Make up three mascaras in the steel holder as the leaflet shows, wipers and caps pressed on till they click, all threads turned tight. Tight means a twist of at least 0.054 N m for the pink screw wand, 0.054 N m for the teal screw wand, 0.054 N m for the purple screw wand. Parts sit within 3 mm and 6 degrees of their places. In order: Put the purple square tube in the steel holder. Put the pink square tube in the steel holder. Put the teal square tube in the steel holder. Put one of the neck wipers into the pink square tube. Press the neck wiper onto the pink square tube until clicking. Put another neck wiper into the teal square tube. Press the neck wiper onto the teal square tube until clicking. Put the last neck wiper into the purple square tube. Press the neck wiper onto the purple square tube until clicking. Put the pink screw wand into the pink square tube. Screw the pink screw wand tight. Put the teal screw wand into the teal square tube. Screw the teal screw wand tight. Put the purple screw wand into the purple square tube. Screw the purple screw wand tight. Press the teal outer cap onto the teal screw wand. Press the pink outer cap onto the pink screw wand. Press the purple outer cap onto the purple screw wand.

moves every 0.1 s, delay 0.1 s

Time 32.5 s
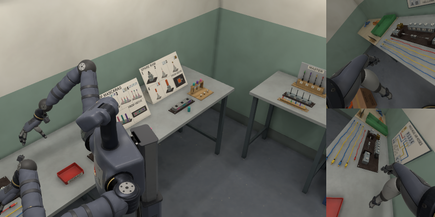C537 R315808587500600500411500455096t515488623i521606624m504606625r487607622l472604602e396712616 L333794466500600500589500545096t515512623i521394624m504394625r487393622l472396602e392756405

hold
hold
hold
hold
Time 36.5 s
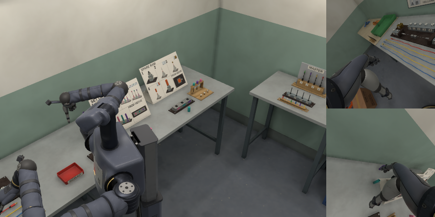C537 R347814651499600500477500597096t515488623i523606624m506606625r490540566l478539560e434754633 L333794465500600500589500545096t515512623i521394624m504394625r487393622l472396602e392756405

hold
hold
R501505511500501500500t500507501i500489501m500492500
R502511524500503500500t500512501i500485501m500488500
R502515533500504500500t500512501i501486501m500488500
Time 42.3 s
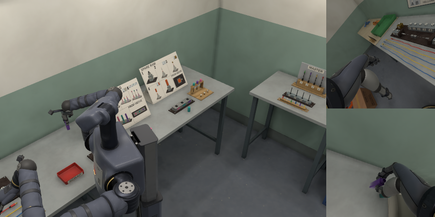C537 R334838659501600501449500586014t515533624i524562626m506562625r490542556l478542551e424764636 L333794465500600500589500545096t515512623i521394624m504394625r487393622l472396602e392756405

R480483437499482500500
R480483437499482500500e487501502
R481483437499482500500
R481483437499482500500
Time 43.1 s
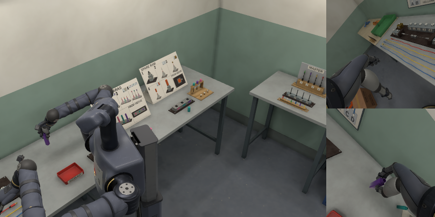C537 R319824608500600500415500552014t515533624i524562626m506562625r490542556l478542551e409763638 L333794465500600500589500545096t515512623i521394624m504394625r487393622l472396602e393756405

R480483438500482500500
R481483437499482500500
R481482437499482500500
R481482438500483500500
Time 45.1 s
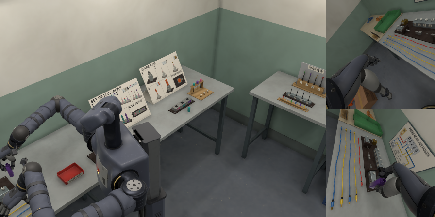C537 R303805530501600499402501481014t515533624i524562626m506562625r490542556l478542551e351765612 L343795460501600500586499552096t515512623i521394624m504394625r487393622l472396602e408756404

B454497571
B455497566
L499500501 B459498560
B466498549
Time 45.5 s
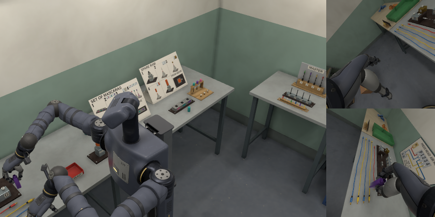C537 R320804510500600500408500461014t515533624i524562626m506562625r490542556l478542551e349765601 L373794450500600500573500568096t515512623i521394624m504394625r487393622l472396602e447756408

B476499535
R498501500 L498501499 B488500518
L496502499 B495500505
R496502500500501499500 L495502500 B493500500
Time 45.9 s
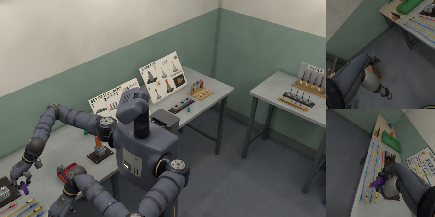C537 R331804502500600499413500451014t515533624i524562626m506562625r490542556l478542551e349765595 L391794448500600500565500576096t515512623i521394624m504394625r487393622l472396602e468756415

B485500500
R503498503500500500500 B477500500
B469500500
B462500500
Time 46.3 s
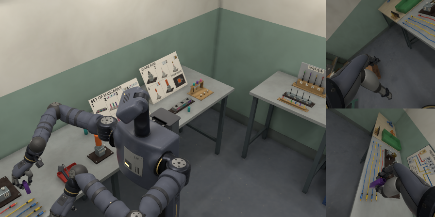C537 R333805506501600500413501451014t515533624i524562626m506562625r490542556l478542551e353765599 L393795452501600500565499576096t515512623i521394624m504394625r487393622l472396602e471756419

B455500500
B450500500
B444500500
B439500500
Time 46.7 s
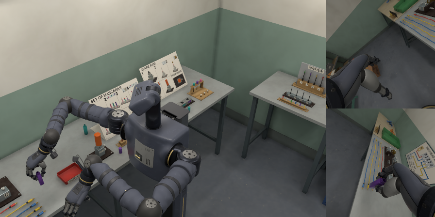C537 R345805520501600500413501451014t515533624i524562626m506562625r490542556l478542551e365765613 L405795466500600500565500576096t515512623i521394624m504394625r487393622l472396602e484756433

R502498501 B435500500
B432500500
B429500500
B427500500
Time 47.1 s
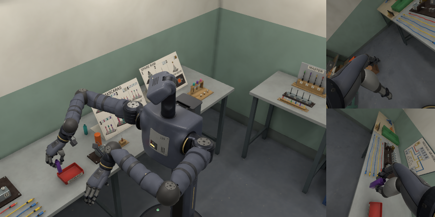C537 R364804540501600500413501451014t515533624i524562626m506562625r490542556l478542551e382765634 L423794486500600500565500576096t515512623i521394624m504394625r487393622l472396602e501756453

B426500500
B427500500
B428500500
B429500500
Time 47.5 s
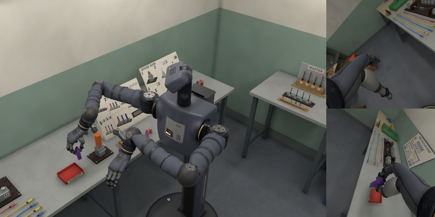C537 R387804567501600500413500451014t515533624i524562626m506562625r490542556l478542551e408765663 L446794513500600500565500576096t515512623i521394624m504394625r487393622l472396602e527756483

B432500500
B436500500
B440500500
B444500500
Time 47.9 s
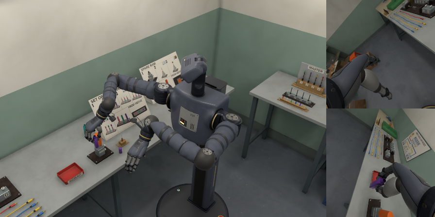C537 R403804586501600500413500451014t515533624i524562626m506562625r490542556l478542551e422765679 L463794532500600500565500576096t515512623i521394624m504394625r487393622l472396602e541756499

B450500500
B456500500
B463500500
B470500500
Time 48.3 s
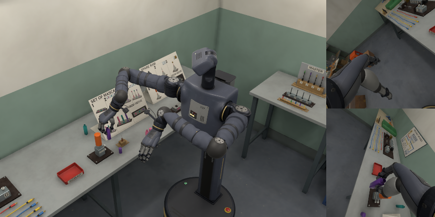C537 R419804604501600500413500451014t515533624i524562626m506562625r490542556l478542551e439765699 L479794550500600500565500576096t515512623i521394624m504394625r487393622l472396602e558756518

B478500500
B486500500
Rt503519493i498489495r500501500 B494500500
B498500498
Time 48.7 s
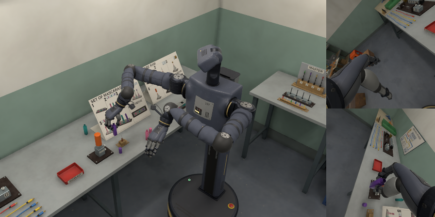C537 R424804611501600500413500451014t515533624i524562626m506562625r490542556l478542551e443765703 L484794557500600500565500576096t515512623i521394624m504394625r487393622l472396602e562756523

B500500493
B500500487
B501500481
B500500476
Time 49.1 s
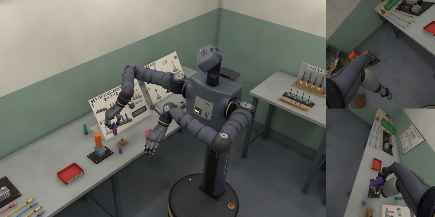C537 R423804614501600500412501453014t516533624i524562625m506562625r490543556l478542551e445765708 L482795559500600500567500574096t515512623i521394624m504394625r487393622l472396602e558756524

R500500501 B500500470
L499500500 B500500465
R500500501 B500500459
B500500454
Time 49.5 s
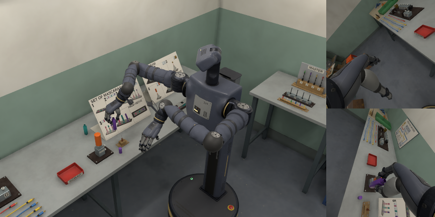C537 R421804626501600500408500461014t516533624i524562625m506562625r490543556l478542551e450765717 L475794566500600500573500568096t515512623i521394624m504394625r487393622l472396602e549756525

B500500449
B500500445
L500500501 B500500440
B500500436
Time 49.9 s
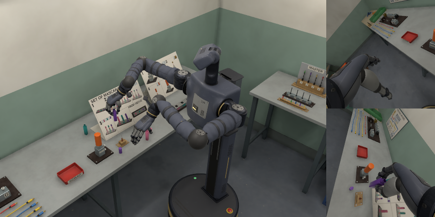C537 R420805648501600500403501474014t516533624i524562625m506562625r490543556l478542551e462765734 L464794581500600500582500557096t515512623i521394624m504394625r487393622l472396602e532756530

R501499501 B500500432
B500500429
B500500425
R500500501 B500500423
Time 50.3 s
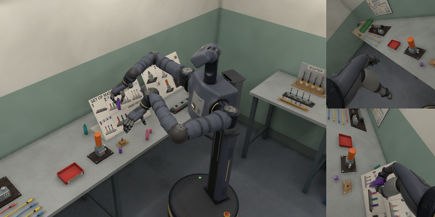C537 R425804683501600499400501497014t516533624i524562625m506562625r490543556l478542551e488765759 L453794607500600500593500537096t515512623i521394624m504394625r487393622l472396602e504756544

B500500420
B500500418
B500500415
B500500414
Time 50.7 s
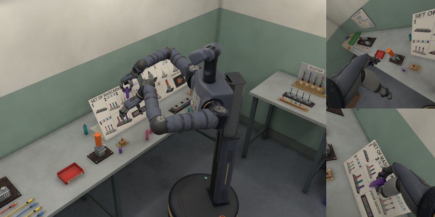C537 R436804712500600499402501518014t516533624i524562625m506562625r490543556l478542551e510765772 L448795632500600500599500517096t515512623i521394624m504394625r487393622l472396602e487756557

B500500413
B500500412
B500500412
B500500412
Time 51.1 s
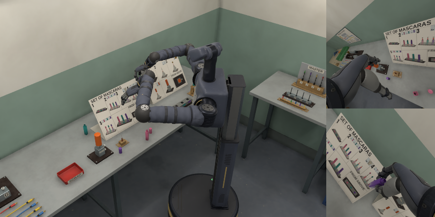C537 R458805745500600499409501542014t516533624i524562625m506562625r490543556l478542551e545765783 L449795664500600500600500491096t515512623i521394624m504394625r487393622l472396602e468756582

B500500412
B500500413
B500500414
B500500416
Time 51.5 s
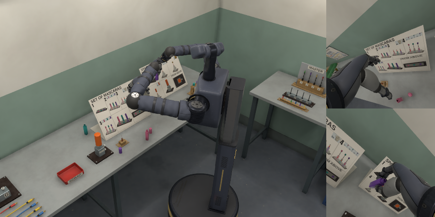C537 R487805771500600499423501564014t516533624i524562625m506562625r490543556l478542551e582765786 L458795695500600500594500466096t515512623i521394624m504394625r487393622l472396602e455756611

B500500418
B500500421
B500500423
Rt502519493i498490497 B500500426
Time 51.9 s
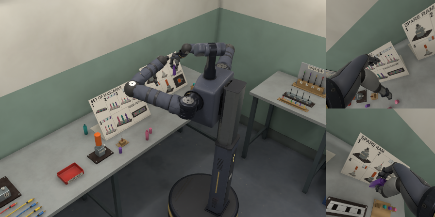C537 R525805789500600499443501582014t516533624i524562625m506562625r490543556l478542551e623765776 L476794724500600500581500442096t515512623i521394624m504394625r487393622l472396602e450756647

B500500430
B500500434
B500500437
R499499499 B500500441
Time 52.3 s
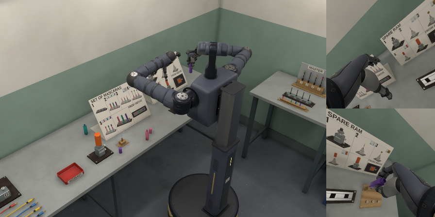C537 R552805795500600499459501591014t516533624i524562625m506562625r490543556l478542551e643765767 L492794740500600500570500428096t515512623i521394624m504394625r487393622l472396602e452756665

B500500446
B500500452
R499500499 B500500457
B500500461
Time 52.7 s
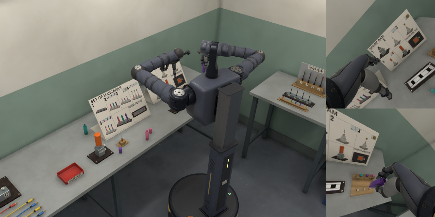C537 R578804796499600499476501597014t516533624i524562625m506562625r490543556l478542551e665765751 L510794753500600500556500417096t515512623i521394624m504394625r487393622l472396602e458756688

R499500500 L499500499 B500500466
B500500472
B500500478
B500500484
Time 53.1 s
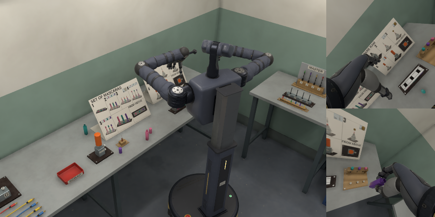C537 R591804795499600499485500599014t516533624i524562625m506562625r490543556l478542551e672765744 L520794758500600500548500412096t515512623i521394624m504394625r487393622l472396602e462756696

R498500500 L498500499 B500500489
hold
hold
hold
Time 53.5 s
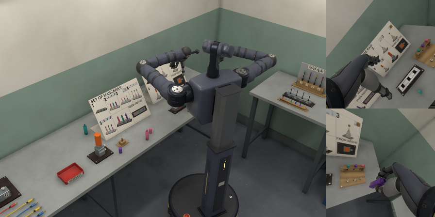C537 R596805794499600499488500599014t516533624i524562625m506562625r490543556l478542551e675765741 L524795759500600500545500411096t515512623i521394624m504394625r487393622l472396602e463756700

B500500500
Li501500500r500505501
Lm501500500r500528499l501515506
Li502500500m502500500r501560478l505546502
Li502500500r502560452l507564478
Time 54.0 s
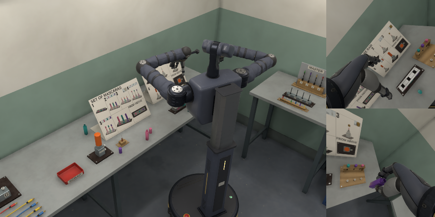C537 R596805794500600499488501599014t516533624i524562625m506562625r490543556l478542551e675765741 L524795759500600500545500411096t515512623i522394624m504394625r487402623l472398604e463756699

Lr503536447l506548454
Lr502509465l503521458
Ll500500478
Ll501500496
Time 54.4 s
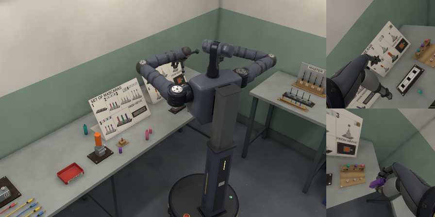C537 R596805794500600499488501599014t516533624i524562625m506562625r490543556l478542551e675765741 L524795759500600500545500411096t515512623i524395624m506394625r490460568l478462564e463756699

R495504499500499500500 L495503501500501500500t500494501i500510501m500507500l501499496
R484513496499496500500 L482509505500504500500t500488501i500515501m500512500l501500497
R471522492498493500500 L468517510500506500500t500489501i500514500m500512500
R461529490498490500500 L455523513500508500500t500487500i500511500m500512500
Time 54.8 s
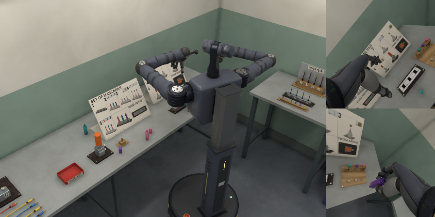C537 R594807793499600499486501599014t516533624i524562625m506562625r490543556l478542551e674766742 L521796760500600500543500410089t515507624i524404626m506400625r490460567l479461560e461757698

R457533489498489500500 L448528514500510500500t500487500i500512500m500512500
R457535489498489500500 L445530512500511500500t500487500i500513500m500512500
R457535489498489501500 L446530504500511500500t500487500i500512500m500512500
R457534488497489501500e469512521 L449530489501510500500t500489500i500506500m500512500e471516456
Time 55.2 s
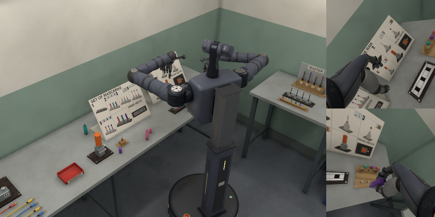C537 R577820789500600496471504596014t516533624i524562625m506562625r490543556l478542551e664770751 L500807765500600499530499405058t515491624i524419625m506415625r490460567l479461560e449766686

R457534488497489501500t501519493e468512519 L455529472501510500500t500490500i500505500m500510500e469511447
R457534488498489501500e466515517 L465525456501511499500t500498500i500504500m500505500
R459536488498489501500e467518514 L476520445500511499500t500498500m500503500
R462536489498490501500e468519511 L484516439500511500500t500499500i500501500r500500499
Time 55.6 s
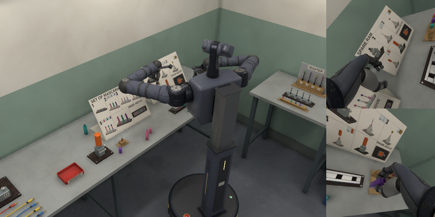C537 R556837783501600491454508588014t516533624i524562625m506562625r490543556l478542551e646778761 L480821752500600500512500401037t515480624i524428625m506428625r490460567l479461560e434772658

R468535491498491502500e472520507 L489514437500511500500t501490498i500504499m500505498r500499498l500500498
R477531493499494502500e479517504 L491514437499510500500t500499500i500501500m500501500r500499500l500500499
R486523496500496501500 L491514437499510500500t499500500i500499500l500500501
R494511498 L491513437499511500500t499503501i500498501r500500501l500500501
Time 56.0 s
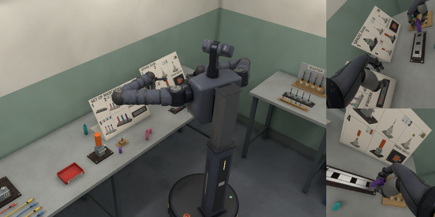C537 R544851779500599488444510582014t515533624i524562625m506562625r490543556l478542551e637785763 L475827725500600500497500400029t516475624i524431625m506431625r490459565l479461559e431772629

R499503500 L491513437499511500500i500499500
L491513437499511499500
L490513437499511499500
L490514437500511500500
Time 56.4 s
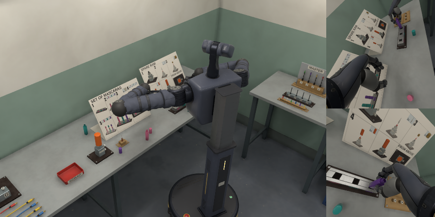C537 R543853779500599488443510582014t515533624i524562625m506562625r490543556l478542551e636785763 L472832698500600500481500402033t515477624i524429625m506430625r490459566l478461560e440767598

L491517440500510500500
L491518446499510500500e533481455
L492519455499509500500e527487469
L494521469500506500500
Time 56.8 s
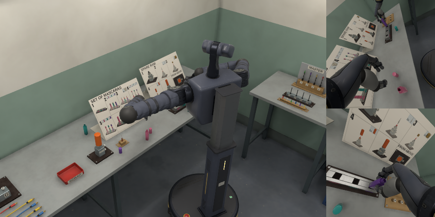C537 R543853779500599489443509582014t515533624i524562625m506562625r490543556l478542551e636785763 L469838676500600500468500405033t515477624i524429625m506430625r490459566l478461560e451760581

L496519481499503500500
L498510492
hold
hold
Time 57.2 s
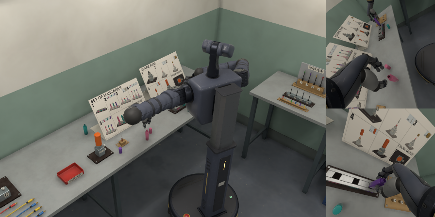C537 R543853779500599489443510582014t515533624i524562625m506562625r490543556l478542551e636785763 L467845667500600500463500407033t515477624i524429625m506430625r490459566l478461560e455758577

L501500500
R501501499501500500500
R502503499504499499500
R502504499
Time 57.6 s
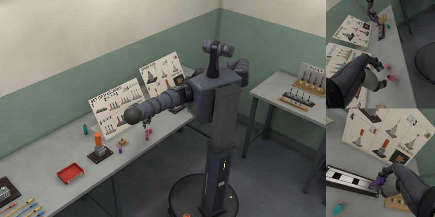C537 R543854779500599490443509582014t515533624i524562625m506562625r490543556l478542551e636786763 L467845667500600500463500407033t515477624i524429625m506430625r490459566l478461560e455758577

R501505499
R500504500
R500503501
hold
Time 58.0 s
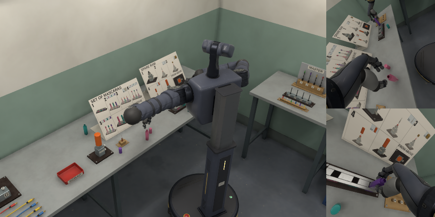C537 R543855779501600492442507581014t515533624i524562625m506562625r490543556l478542551e636786762 L467845667500600500463500407033t515477624i524429625m506430625r490459566l478461560e455758577

R500502501
R500502502
R500503502
R500502500503500500500
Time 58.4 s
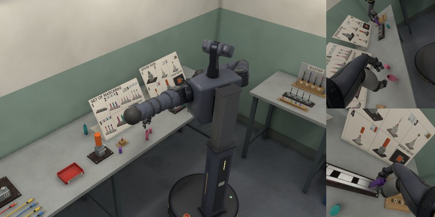C537 R543856779501600492442507581014t515533624i524562625m506562625r490543556l478542551e636787762 L467845667500600500463500407033t515477624i524429625m506430625r490459566l478461560e455758577

R501503497505500500500
R501504496506500500500
R500505496506500500500m499489495
R500505496506500500500
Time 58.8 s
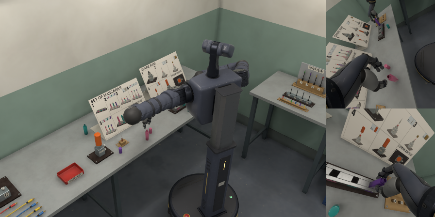C537 R543857778501600499442502582014t515533624i524562625m506563625r490543556l478542551e636789762 L467845667500600500463500407033t515477624i524429625m506430625r490459566l478461560e455758577

R500505496505500500500
R500505498
R500506499
R500505500
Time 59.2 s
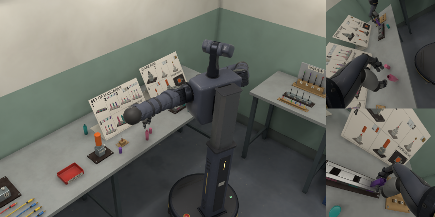C537 R543859777501600504442497582014t515533624i524562625m506562625r490543556l478542551e636791761 L467845667500600500463500407033t515477624i524429625m506430625r490459566l478461560e455758577

R500505500
R500505500
R500506500
hold
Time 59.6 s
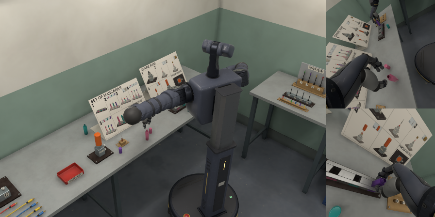C537 R543861777501600504442497582014t515533624i524562625m506562625r490543556l478542551e635792761 L467845667500600500463500407033t515477624i524429625m506430625r490459566l478461560e455758577

hold
Rt502516495i499492498m500492497 L485498500500499500500
R501500500t501507498i499496499m500496499 L469495499500498500500
Rt500499500i500501500m500501500 L457493499501497500500
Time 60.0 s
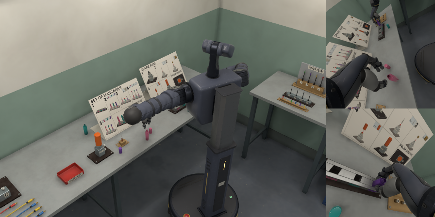C537 R543862777501600504442497582014t515533624i524562625m506562625r490543556l478542551e635792761 L465845667500600500463500407033t515477624i524429625m506430625r490459566l478461560e455758577

R500497500t500498500i500502500m500502500 L452493499501497500500
R500485500t500497500i500503500m500503500 L456496499500497500500
R501472501t500496500i500504500m500504500e504484504 L468500499500497500500
R511464506500501500500t500494500i500505500m500505500r500498503l500498503e513478502 L500506500500497500500
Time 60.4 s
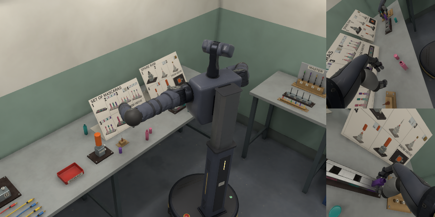C537 R543858777501600504442497582020t515530624i524565625m506565625r490543556l478542551e636789762 L444843666500600500468500405033t515477624i524429625m506430625r490459566l478461560e455760576

R523464512499503500500r500497504l500499503e524476498 L532512500500497500500e501495499
R535470518499504500500t500496500i499503500r500498506l501498506 L549513500500497501500e501491500
R542479523499504501500l501499503 L549512500500497501500e498493504
R545485526499504501500 L540509501500497500500e496496506
